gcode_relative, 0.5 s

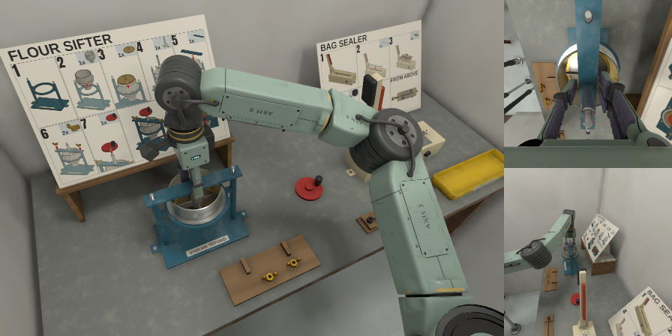R 749 107 198, 0 0 -100, 98 -19 0, 38. Base. Camera 343 288 756, 50 -42 -76, -60 -80 4

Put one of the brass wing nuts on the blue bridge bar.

G91 G1 X-2.9 Y-13.3 Z23.5 A0.0 B0.0 C0.0 S45.8
